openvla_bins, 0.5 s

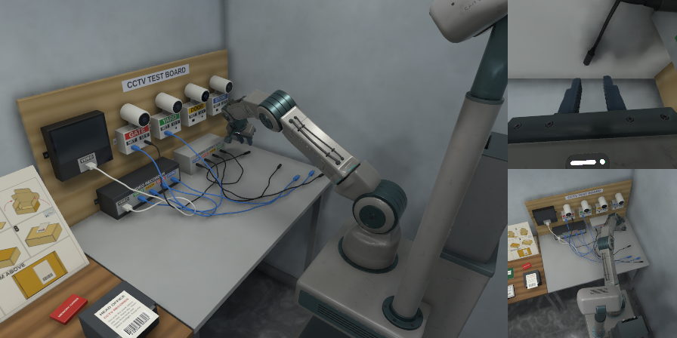R -34 -120 1493, 21 46 86, -91 -23 34, 31. Base. Camera 717, 3 -86 -51

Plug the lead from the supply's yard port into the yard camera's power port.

128 133 132 141 131 124 71 128 128 128
